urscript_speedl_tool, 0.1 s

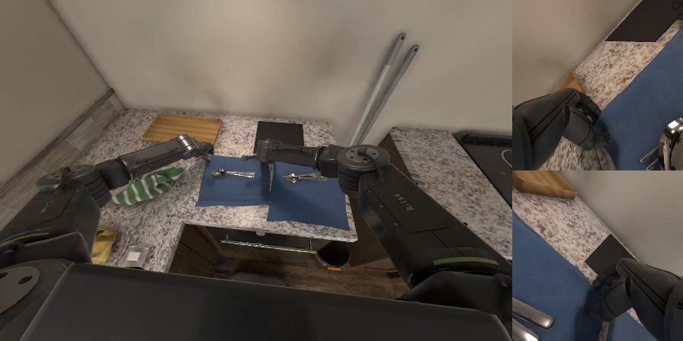R 29 612 489, 0 100 2, 5 -2 100, 30, tips 13 18 104, 17 61 105, 3 60 105, -10 61 102, -23 62 92. L -214 612 508, 0 100 2, -20 2 -98, 29, tips 13 -19 104, 17 -60 105, 4 -60 105, -10 -61 102, -23 -62 92. Base. Head 6 54. Camera 1542, 0 81 58, 100 0 0

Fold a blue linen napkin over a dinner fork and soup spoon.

speedl(in_tool([-0.002, 0.000, 0.005, 0.00, 0.00, 0.00]), a=5) # right
rq_move(163) # right
set_thumb([0.002, 0.013, -0.002]) # right
set_index([0.000, 0.000, 0.000]) # right
set_middle([0.000, 0.000, 0.000]) # right
set_ring([0.000, -0.027, 0.000]) # right
set_little([-0.001, -0.025, 0.000]) # right
speedl(in_tool([0.000, 0.000, 0.000, 0.00, 0.00, 0.00]), a=5) # left
rq_move(165) # left
set_thumb([0.000, 0.000, 0.000]) # left
set_index([0.000, 0.000, 0.000]) # left
set_middle([0.000, 0.000, 0.000]) # left
set_ring([0.000, 0.000, 0.000]) # left
set_little([0.000, 0.000, 0.000]) # left
set_base([0.000, 0.000, 0.00])
set_head([0.00, 0.00])
